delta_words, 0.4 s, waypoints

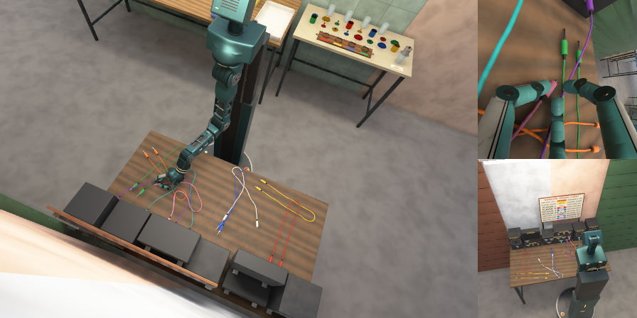R -304 1342 542, -81 56 -15, -44 -42 80, 21, tips 0 -19 152, 16 9 152, -16 9 152. Base. Camera 1374, 10 88 47, 99 -11 0

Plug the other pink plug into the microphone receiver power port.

R left 4 down 16 near 1 tipaway 0 open 1i500500500m500500500 B500500500
